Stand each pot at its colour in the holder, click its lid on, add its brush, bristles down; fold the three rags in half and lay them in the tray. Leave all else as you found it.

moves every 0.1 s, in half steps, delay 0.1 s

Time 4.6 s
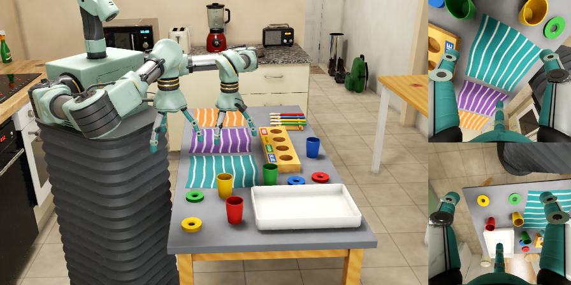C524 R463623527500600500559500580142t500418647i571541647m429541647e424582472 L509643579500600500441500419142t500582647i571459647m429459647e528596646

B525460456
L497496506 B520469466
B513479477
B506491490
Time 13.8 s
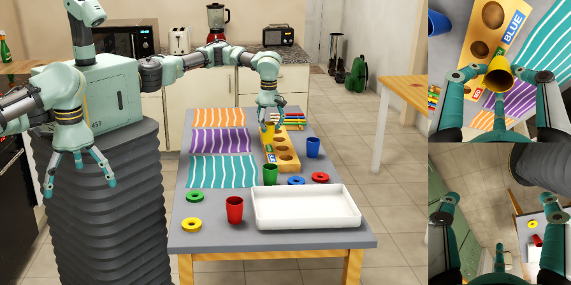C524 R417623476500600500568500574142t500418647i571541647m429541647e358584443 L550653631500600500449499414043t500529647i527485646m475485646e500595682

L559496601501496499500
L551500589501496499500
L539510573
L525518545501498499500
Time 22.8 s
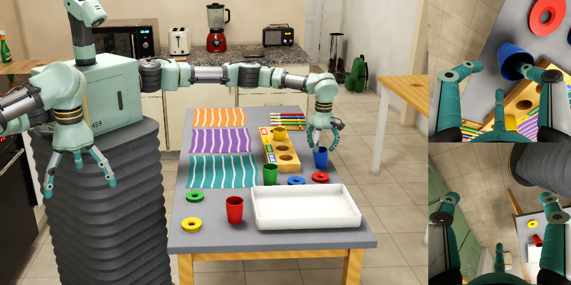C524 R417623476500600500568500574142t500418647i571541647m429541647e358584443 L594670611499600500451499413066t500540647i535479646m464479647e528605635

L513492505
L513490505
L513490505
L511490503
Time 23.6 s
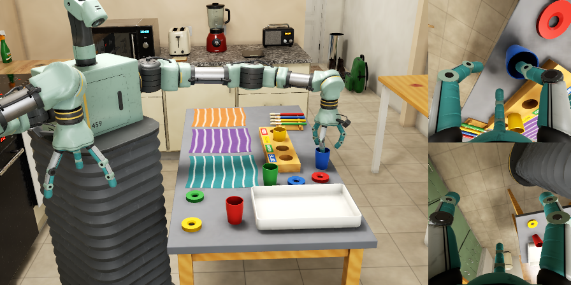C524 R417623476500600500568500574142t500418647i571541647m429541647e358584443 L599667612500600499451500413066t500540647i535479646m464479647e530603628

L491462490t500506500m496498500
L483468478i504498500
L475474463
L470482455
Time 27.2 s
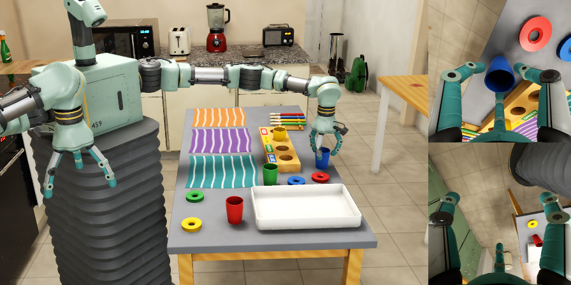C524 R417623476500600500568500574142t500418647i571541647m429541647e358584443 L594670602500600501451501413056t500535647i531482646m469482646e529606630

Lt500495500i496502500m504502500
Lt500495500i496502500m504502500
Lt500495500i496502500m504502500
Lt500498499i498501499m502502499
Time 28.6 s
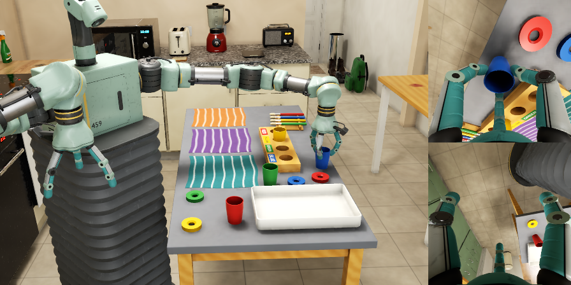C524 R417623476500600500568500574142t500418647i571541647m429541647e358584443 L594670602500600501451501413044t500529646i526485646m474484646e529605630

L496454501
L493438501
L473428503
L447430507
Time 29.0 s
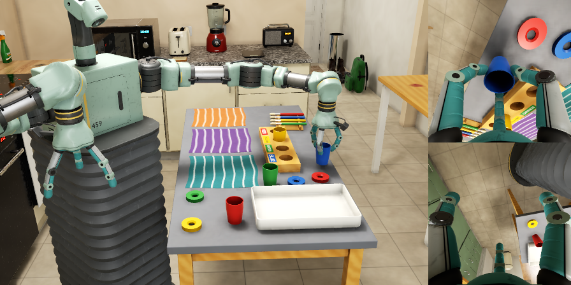C524 R417623476500600500568500574142t500418647i571541647m429541647e358584443 L594663602500600501451501413044t500529646i526485646m474484646e529601633

L416450511497500500500
L397472515
L387488516
L386496514
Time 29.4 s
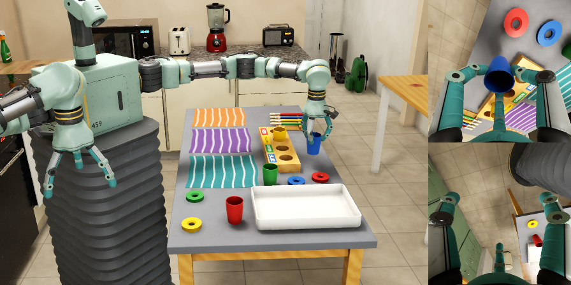C524 R416623476500600500568500574142t500418647i571541647m429541647e358584443 L581656604501600500451500413044t500529646i526485646m474484646e523599650

L397498512
L415500510
L442508507
L466514504
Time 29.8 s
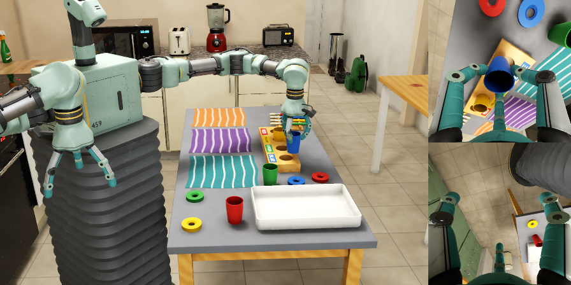C524 R417623476500600500568500574142t500418647i571541647m429541647e358584443 L564656606501600500451500413044t500529646i526485646m474484646e517599661

L484512501
L494506500
hold
hold
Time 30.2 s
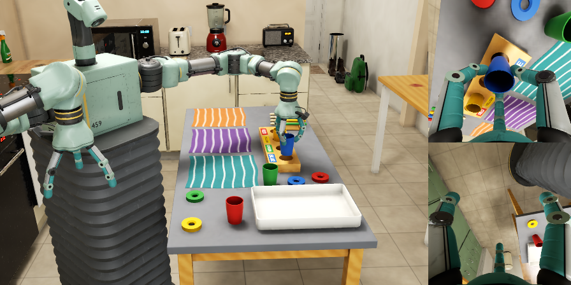C524 R417623476500600500568500574142t500418647i571541647m429541647e358584443 L562658607500600500451500413044t500529646i526485646m474484646e517599662

hold
L497506500
L497516500
L497526500m515510494
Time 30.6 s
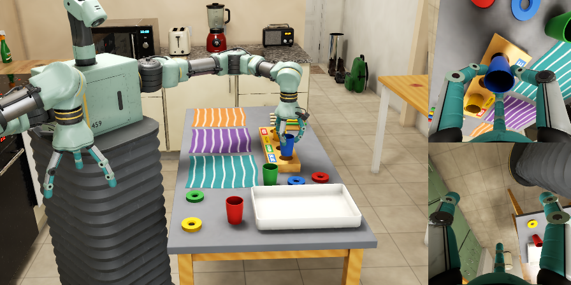C524 R417623476500600500568500574142t500418647i571541647m429541647e358584443 L562660607500600500451500413044t500529646i526485646m474484646e517600662

L499530499
L497532500
L496532498
L496530498
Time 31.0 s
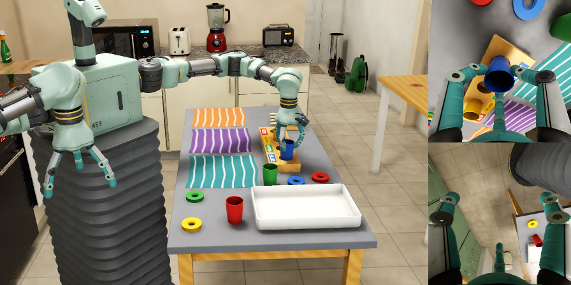C524 R417623476500600500568500574142t500418647i571541647m429541647e358584443 L562665607500600500451500413044t500529646i526485646m474484646e517601662

L497524500
L497516500
hold
hold
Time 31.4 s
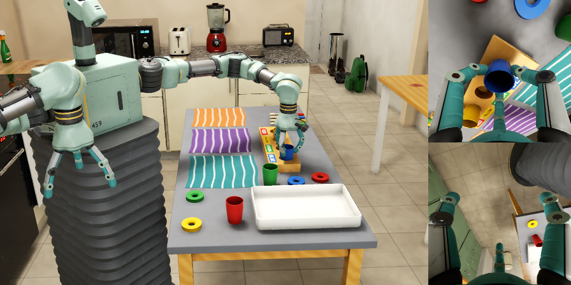C524 R417623476500600500568500574142t500418647i571541647m429541647e358584443 L562669606500600500451500413043t500529646i526485646m474485646e517602661

hold
hold
Lt500494498i493505497m508505497
Lt500499500i499500500m500500501
Lt500501500i501499500m499499500
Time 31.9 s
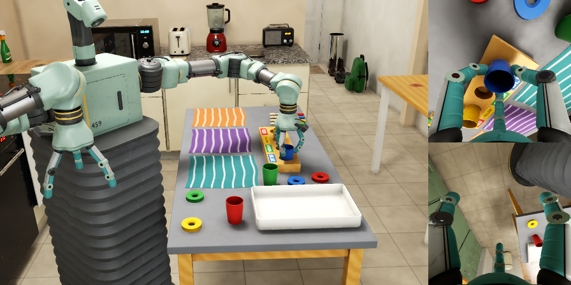C524 R416623476500600500568500574142t500418647i571541647m429541647e358584443 L562669606500600500451500413046t500530646i527484646m473484646e517602661

Lt500502500i502499500m498499500
Lt500504500i503498500m497498500
Lt500509500i507496500m493496500
Lt500509500i507496500m493496500
Li506497501m494497500
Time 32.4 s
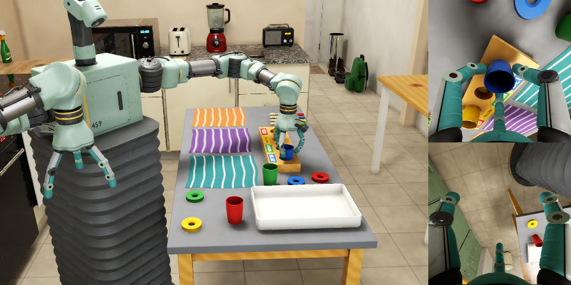C524 R417623476500600500568500574142t500418647i571541647m429541647e358584443 L562669606500600500451500413058t500537646i532481646m468481646e517602661

Lt500503500
hold
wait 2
L499486501
L499476501
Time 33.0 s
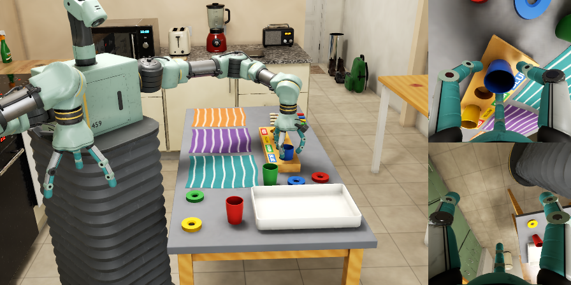C524 R417623476500600500568500574142t500418647i571541647m429541647e358584443 L562669606500600500451500413067t500542646i536479647m464479646e517602661

L497456500
L494444497t500503500i503498500m497498500
L485436478
L472440455
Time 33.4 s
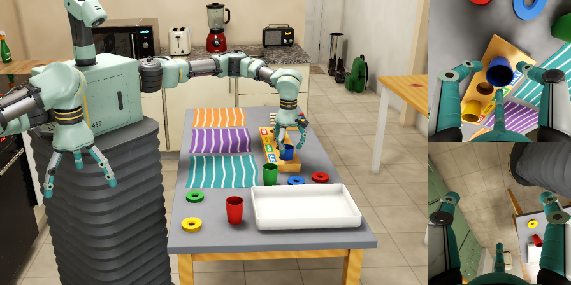C524 R417623476500600500568500574142t500418647i571541647m429541647e358584443 L562662606500600500451500413070t500543646i537478647m463478646e517600662

L461458427
L451478410
L447492403
L445496401
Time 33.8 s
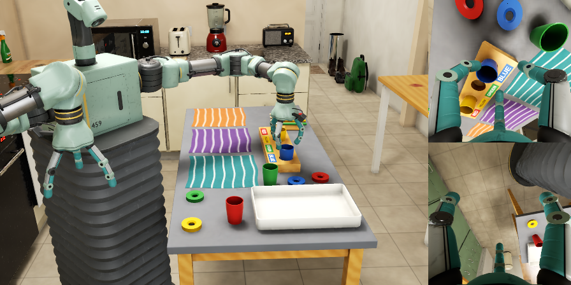C524 R417623476500600500568500574142t500418647i571541647m429541647e358584443 L555656594500600500451500413073t500544646i539477647m461477646e521600655

L445498404
L448498410500500500500
L456504424
L465510443
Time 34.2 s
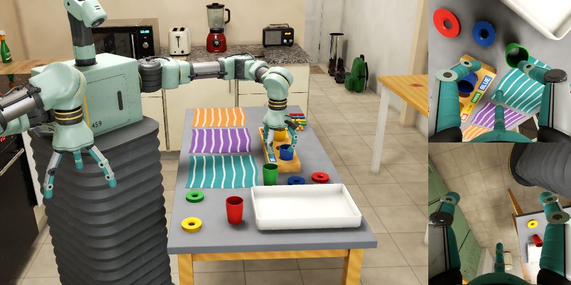C524 R417623476500600500568500574142t500418647i571541647m429541647e358584443 L547656578500600500451500413073t500544646i539477647m461477646e525602644

L478518466
L489520485
L497514497
hold
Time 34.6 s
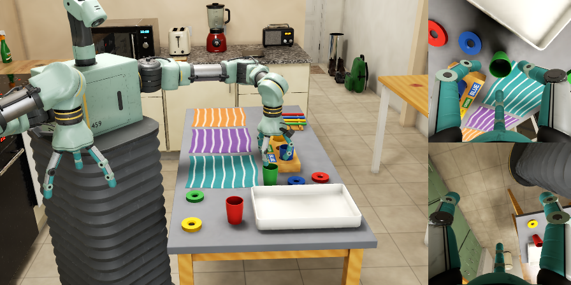C524 R416623476500600500568500574142t500418647i571541647m429541647e358584443 L543659572500600500451500413073t500544646i539477647m461477646e527604641

L499500501
L497498500
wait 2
L499508501t500499500i498501500m501501500
L497520503t500494499i492505498m507505499
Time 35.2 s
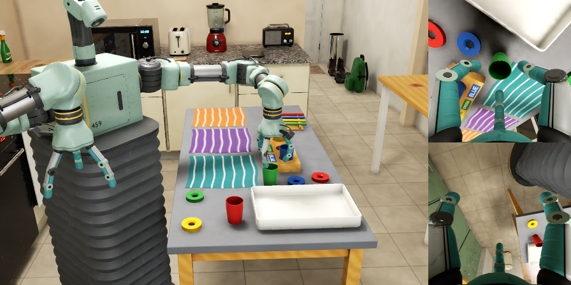C524 R416623476500600500568500574142t500418647i571541647m429541647e358584443 L543660572500600500451500413073t500544646i539477647m461477646e526604641

L497536503t500499500i498501500m502501500
L494544503t500493499i492505499m508505499
L494544503t500500501i501499501m499500501
L496536501
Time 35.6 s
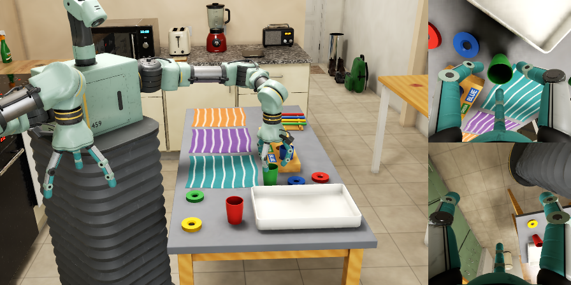C524 R416623476500600500568500574142t500418647i571541647m429541647e358584443 L543666572500600500451500413060t500539646i532481646m467481646e526607641

L497520503m497498501
L499508501
Li501500500
hold
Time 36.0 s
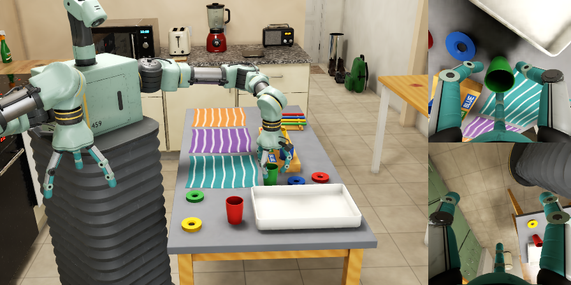C524 R416623476500600500568500574142t500418647i571541647m429541647e358584443 L543670573500600500451500413065t500541647i535480647m465480647e526608641

hold
Lt500495500i496503500m505503500
hold
Lt500494500i495503500
Lt500494500i495502500m505503500
Lt500494500i495502500m505503500
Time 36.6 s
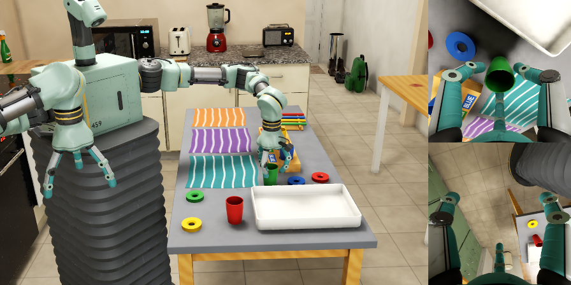C524 R416623476500600500568500574142t500418647i571541647m429541647e358584443 L543670573500600500451500413054t500535647i531483647m469482647e526608641

Lt500494500i495503500m505503500
Lt500494500i495503500m505503500
Lt500497499i497502499m503502499
Lt500493497i491506496m510506496
Lt500488495i485509493m516509493
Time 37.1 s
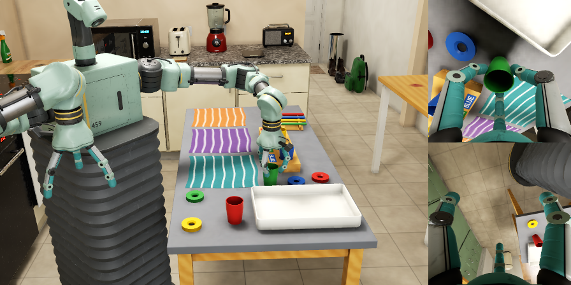C524 R416623476500600500568500574142t500418647i571541647m429541647e358584443 L543670572500600500451500413045t500530647i527484647m473484647e526608641

Lt500486495i483510493m517510493
hold
Lm517509493
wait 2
L497486500
L497472500
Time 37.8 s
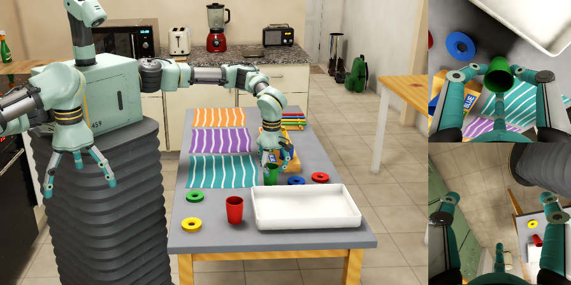C524 R416623476500600500568500574142t500418647i571541647m429541647e358584443 L543670573500600500451500413043t500529646i526485646m474485646e526608641

L497448500
L499428501
L498404504
L501392513
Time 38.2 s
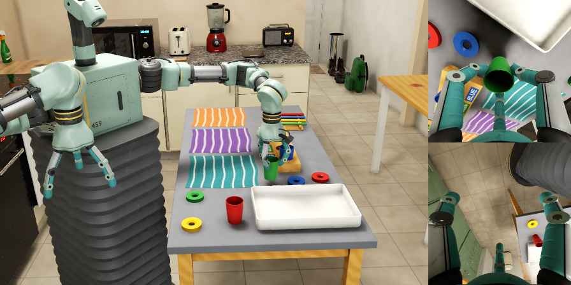C524 R417623476500600500568500574142t500418647i571541647m429541647e358584443 L543660573500600500451500413043t500529646i526485646m474485646e526604641

L511406542
L522432575
L532464603
L537484618
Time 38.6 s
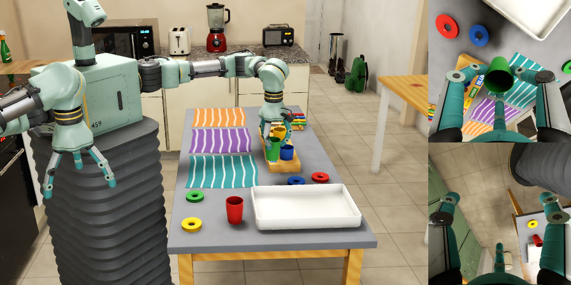C524 R416623476500600500568500574142t500418647i571541647m429541647e358584443 L546647582500600500451500413043t500529646i526485646m474485646e524597649

L538494622
L538496622
L537496621503500500500
L538496619
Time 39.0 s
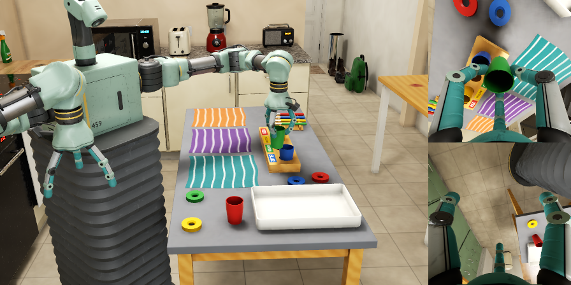C524 R417623476500600500568500574142t500418647i571541647m429541647e358584443 L553647603500600500451500413043t500529646i526485646m474485646e516596663

L537496618
L536498614
L528508596
L522520575
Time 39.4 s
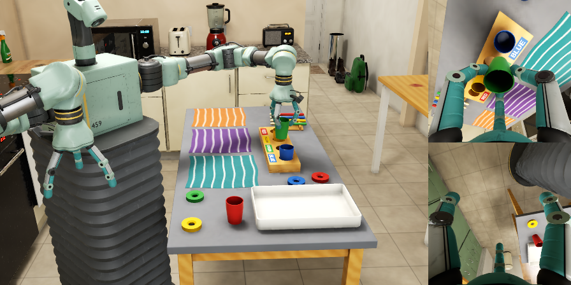C524 R417623476500600500568500574142t500418647i571541647m429541647e358584443 L560647622500600500451500413043t500529646i526485646m474485646e510596671

L512538543
L505550520
L498550504
L496540501
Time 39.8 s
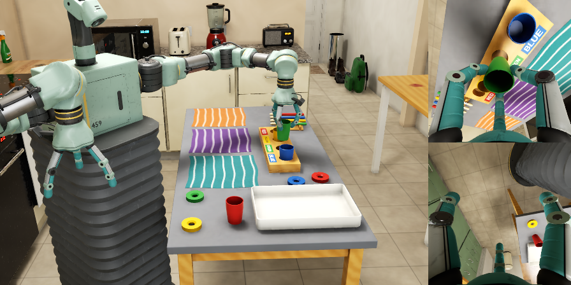C524 R417623476500600500568500574142t500418647i571541647m429541647e358584443 L562655628500600501451500413043t500529646i526485646m474485646e508597673

L497522500
hold
hold
hold
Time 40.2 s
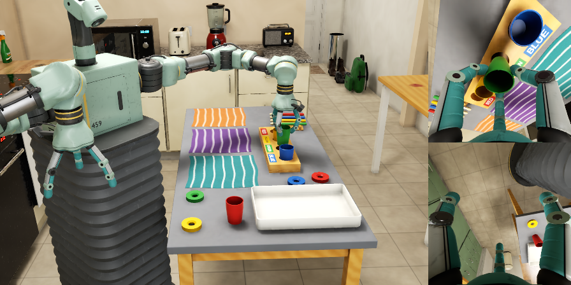C524 R417623476500600500568500574142t500418647i571541647m429541647e358584443 L562658628500600501451501413043t500529646i526485646m474485646e508597674

L496506498
L497516497
L496526498
L499528499
L497532500
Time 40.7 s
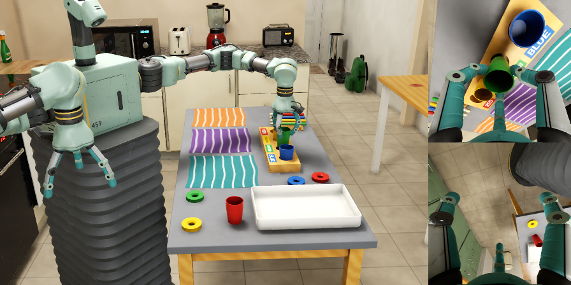C524 R417623476500600500568500574142t500418647i571541647m429541647e358584443 L562661628500600501451501413043t500529646i526485646m474485646e508598673

L497532500
L496530501
L497524500499500499500
L497514500
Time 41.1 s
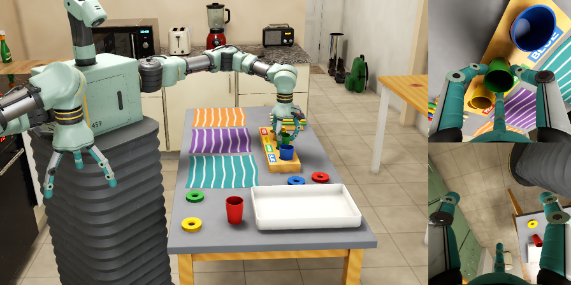C524 R417623476500600500568500574142t500418647i571541647m429541647e358584443 L562667628500600501451501413043t500529646i526485646m474485646e509598673

hold
hold
hold
Lt500493498i491505497m509505497
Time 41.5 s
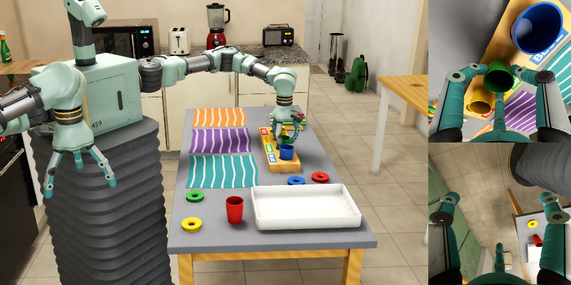C524 R417623476500600500568500574142t500418647i571541647m429541647e358584443 L562669628500600500451500413045t500530647i527484646m474485647e508598673

Lt500500499i499500500m501500500
Lt500502500i501499500m499499500
Lt500503500i502499500m498499500
Lt500503500i503498500m497498500
Lt500508500i507496500m493496500
Lt500509500i508496500m492495500
Lt500507500
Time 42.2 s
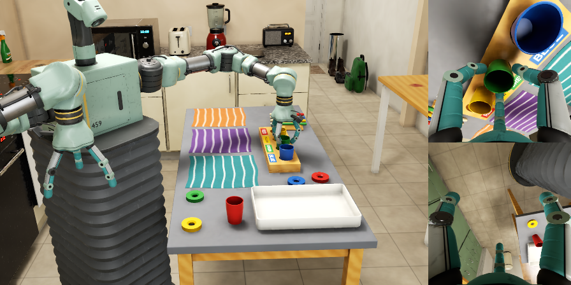C524 R417623476500600500568500574142t500418647i571541647m429541647e358584443 L562669628500600500451500413058t500537647i532481647m468482647e508598673

Lm497498500
hold
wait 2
L497486500
L496474498
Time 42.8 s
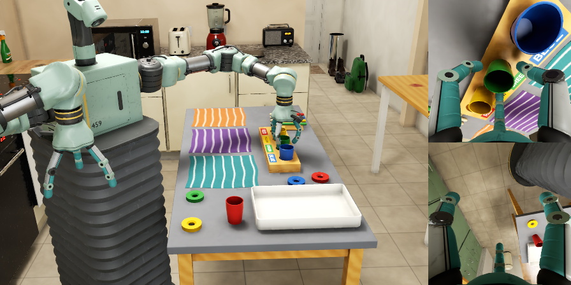C524 R417623476500600500568500574142t500418647i571541647m429541647e358584443 L562669628500600500451500413067t500542647i536479647m464479647e508598673

L496450498
L493436493t500503500i503498500m497498500
L483436467
L468448435
